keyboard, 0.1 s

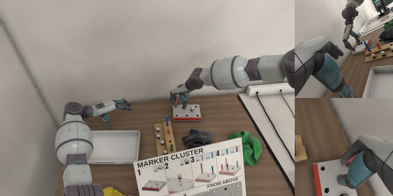R 137 871 900, 11 99 -4, -71 10 70, 34, tips 22 31 153, 30 85 154, 6 85 154. L -199 810 769, 42 87 26, -74 49 -46, 119, tips 21 14 152, 30 -130 154, 6 -130 154. Base. Camera 931, -4 66 75, 100 6 0

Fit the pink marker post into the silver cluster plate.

R> r2 w1 z3
